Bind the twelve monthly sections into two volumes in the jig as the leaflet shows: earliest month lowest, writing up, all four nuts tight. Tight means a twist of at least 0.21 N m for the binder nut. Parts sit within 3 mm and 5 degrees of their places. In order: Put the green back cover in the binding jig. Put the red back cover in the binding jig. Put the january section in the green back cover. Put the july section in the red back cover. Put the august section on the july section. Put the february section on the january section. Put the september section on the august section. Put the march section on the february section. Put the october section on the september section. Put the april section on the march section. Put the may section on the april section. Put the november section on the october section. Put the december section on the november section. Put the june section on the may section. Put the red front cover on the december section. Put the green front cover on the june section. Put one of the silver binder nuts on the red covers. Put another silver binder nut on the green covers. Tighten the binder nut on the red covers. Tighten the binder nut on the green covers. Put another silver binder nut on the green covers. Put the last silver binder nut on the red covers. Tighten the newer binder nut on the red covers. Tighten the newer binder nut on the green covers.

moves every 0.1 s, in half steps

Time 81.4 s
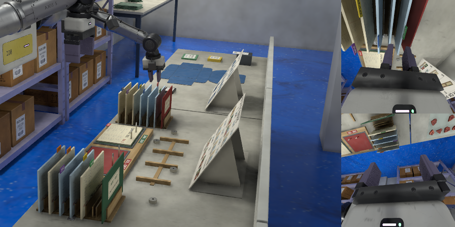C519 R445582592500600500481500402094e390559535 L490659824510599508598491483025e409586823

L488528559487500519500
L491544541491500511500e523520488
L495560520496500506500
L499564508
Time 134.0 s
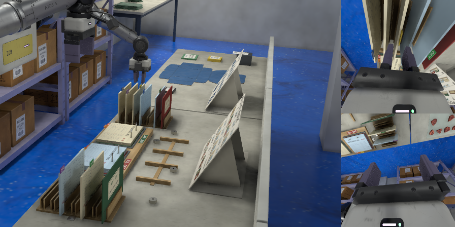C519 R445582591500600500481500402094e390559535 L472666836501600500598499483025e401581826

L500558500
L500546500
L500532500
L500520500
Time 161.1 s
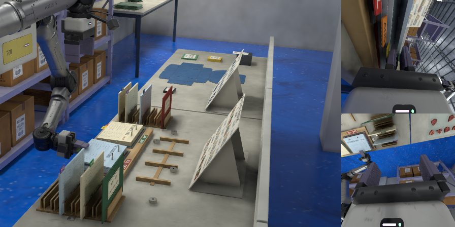C519 R445582592500600500481500402094e390559535 L432698700598509482509400498012e393655781

L473500506e496500504
L459500507
L449492510
L447480510
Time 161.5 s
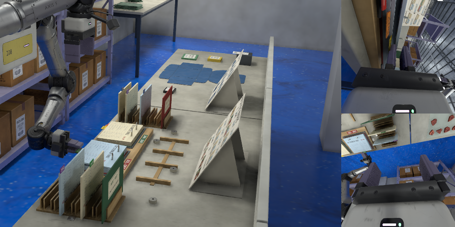C519 R445582591500600500481500402094e390559535 L425697701598510482509400498013e390655782

L457462509500500502500
L474448504500502502500
L500442494500506506500
L525444484501510512512e531480520
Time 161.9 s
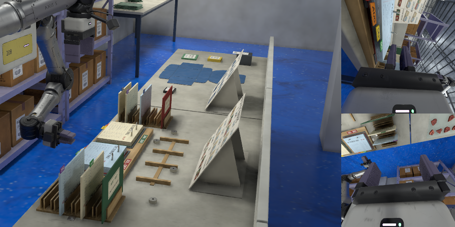C519 R445582592500600500481500402094e390559535 L419687702597513480512401498013e388653787

L552456476500514520500e551478518
L569470469500520524500
L575478466500522528500
L575482464498522530500
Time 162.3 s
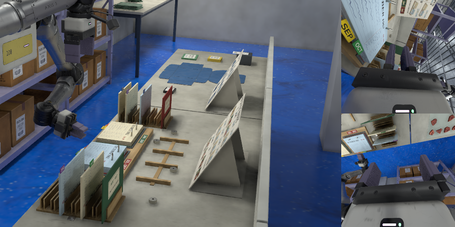C519 R445582592500600500481500402094e390559535 L432680696590529468529404495022e400648790

L575484464496520530500
L573482465496520530500e574464500
L567480465496518530500e577462496
L557480462498516530500
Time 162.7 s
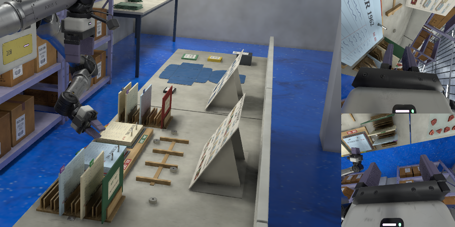C519 R445582592500600500481500402094e390559535 L448676688576546454548413493025e415641790

L539478457502512532500
L526474452504506532500
L514472447507502535500
L504470444511502535500
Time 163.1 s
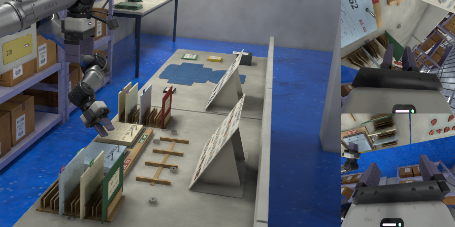C519 R445582592500600500481500402094e390559535 L455671679561563452567427488025e428637782

L500468444511502535500
L500468444513502535500
L500468442513502535500
L501468440515502535500e556478416
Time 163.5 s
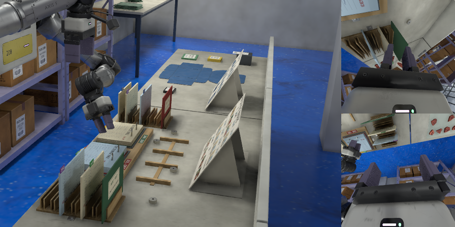C519 R445582592500600500481500402094e390559535 L455665668544579457581445482025e440635767

L497474434518500533500e551480406
L493478427520496530500
L488486417522492528500
L485492411524490524500
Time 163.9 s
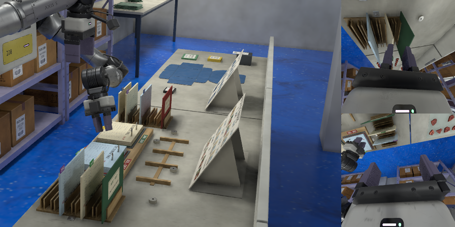C519 R445582592500600500481500402094e390559535 L454659651522593471593471478025e450632744

L485496405528490522500
L483500404528492522500
L485506409527492520500
L486516421523494518500
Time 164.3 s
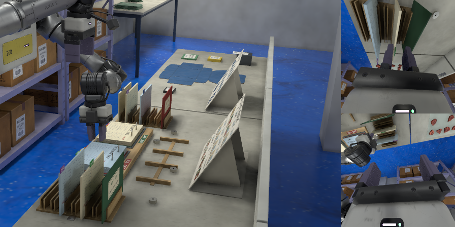C519 R445582591500600500481500402094e390559535 L451659631507599491598491481025e450628715

L488530443517496511500
L493546463510498507500
L497560484504498504500
L500564496
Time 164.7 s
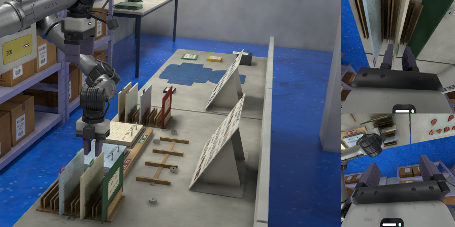C519 R445582591500600500481500402094e390559535 L450668621500600500598500482025e445629703

L500558500
L500546500
L500532500
L500520500
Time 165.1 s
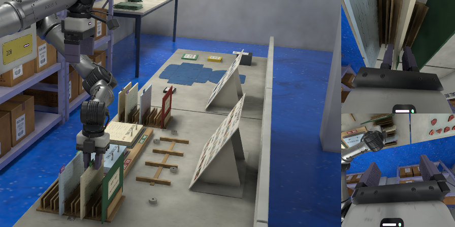C519 R445582592500600500481500402094e390559535 L450678621500600500598500482025e443632703

L500510500
hold
hold
hold
L500498500500500500475
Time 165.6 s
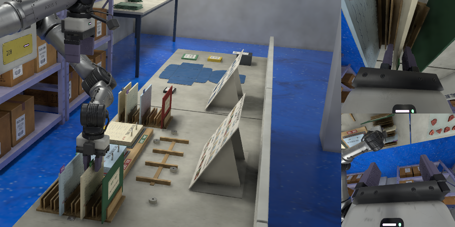C519 R445582592500600500481500402094e390559535 L450680621500600500598500482025e442632703

hold
L500500500
hold
hold
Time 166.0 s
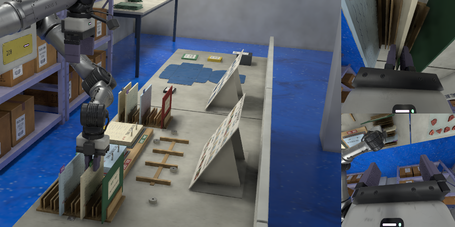C519 R445582592500600500481500402094e390559535 L450680621500600500598500482010e442632703

hold
hold
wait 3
L500490500
L500478502
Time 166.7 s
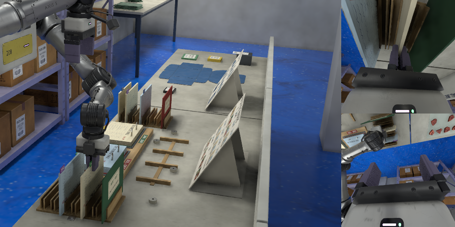C519 R445582592500600500481500402094e390559535 L449679621500600500598500482006e442632703

L502458506
L503442512
L506430527
L511426545
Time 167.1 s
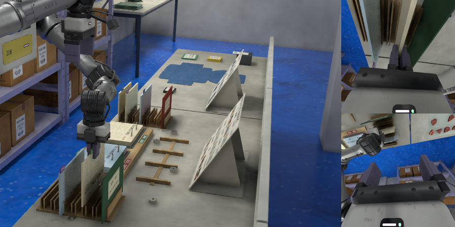C519 R445582591500600500481500402094e390559535 L450668624500600500598500482006e446629706

L513434565e544470559
L516448579500500500500e558450579
L519466592e553452592
L521480598498500502500e534474601
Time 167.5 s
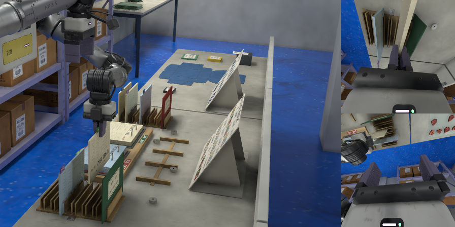C519 R445582591500600500481500402094e390559535 L452657638501600499598499482006e456621722

L518490604
L520494606498500502500
L522496606498500502500
L520496604498500500500
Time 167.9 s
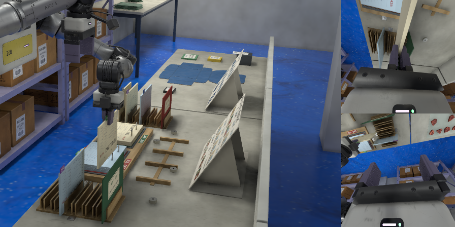C519 R445582592500600500481500402094e390559535 L457654663500600497598500482006e457620745

L519498600496500498500
L517498594496498494500
L514502583497498486500
L511504573498498476500
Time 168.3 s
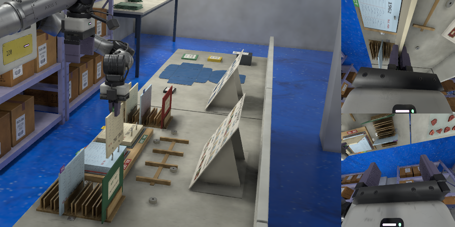C519 R445582592500600500481500402094e390559535 L460654683506600494598493483006e453618767

L507508565498498470500
L506512559499498466500
L506514555497498464500
L506516553497496464500
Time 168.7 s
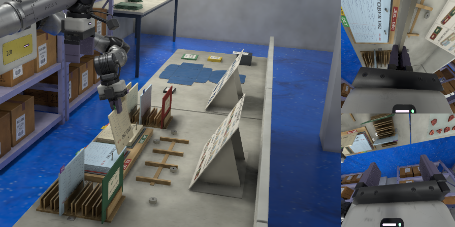C519 R445582591500600500481500402094e390559535 L461657696530595493594469485006e447617781

L508520553497496464500e456508555
L508522553497496464500e450510554
L508524555499496464500
L510526555499496462500
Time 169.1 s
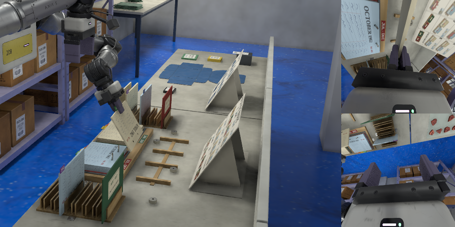C519 R445582592500600500481500402094e390559535 L463661707555583493583445488006e436618792

L510528555497496462500
L506528559497496464500
L495528566497498466500
L485526571496500468500
